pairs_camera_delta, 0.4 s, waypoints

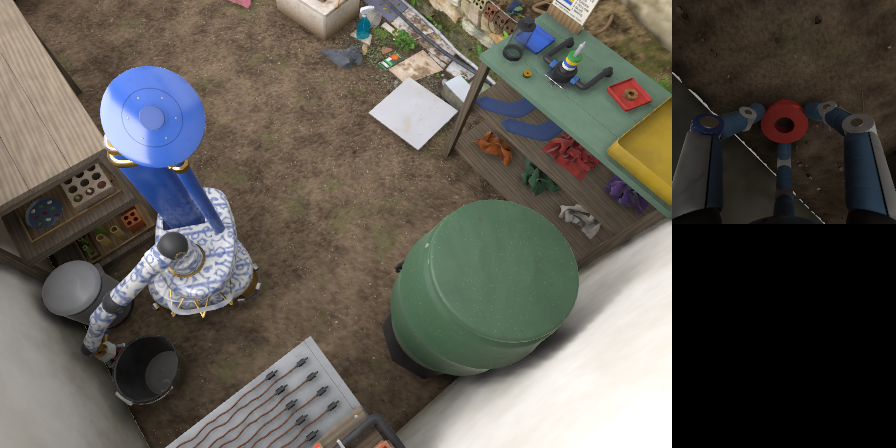R -1076 638 2103, -1 39 92, 92 35 -14, 50, tips 0 -32 147, 29 17 147, -28 17 147. Base. Camera 2206, 1 -40 -91

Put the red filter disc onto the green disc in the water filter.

grip=-19 thumb thumb_x=+0 thumb_y=+23 thumb_z=-9 index index_x=-27 index_y=-15 index_z=-13 middle middle_x=+27 middle_y=-16 middle_z=-14
